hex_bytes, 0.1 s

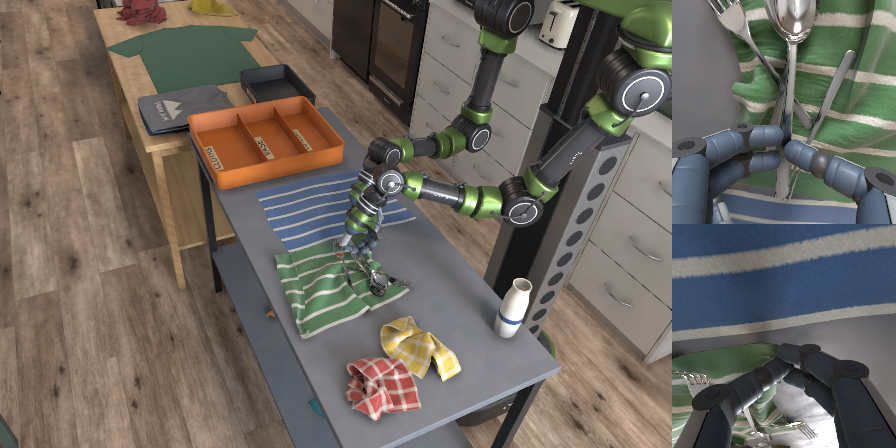R 149 1058 1197, 14 94 -31, 94 -3 35, 0, tips 0 -3 142, 12 3 144, -12 5 144. L 115 1031 1077, 0 100 0, -87 0 -49, 1, tips 0 9 129, 12 -9 130, -12 -10 131. Base. Camera 1083, 4 65 76, 100 -5 0

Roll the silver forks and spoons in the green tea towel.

800800800800800800FFF800800800800800800800800800800800800800800800FFF800800800800800800800800800800800800
